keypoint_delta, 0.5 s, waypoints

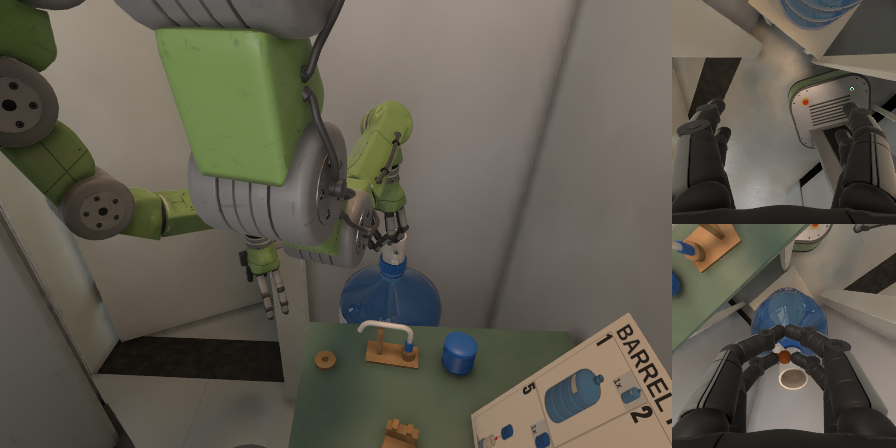R 86 492 699, 0 100 -1, -77 0 63, 0, tips 18 -5 147, 18 8 146, -18 16 146, -18 -15 146. L -179 660 726, 0 100 0, 47 0 -88, 126, tips 18 74 147, 18 -74 147, -18 -74 147, -18 74 147. Base. Camera 636, -1 54 84, 100 1 0

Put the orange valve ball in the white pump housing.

R536496561504501508498500499t500502499i500496499m500495498r500504498 L500500500 B500500500
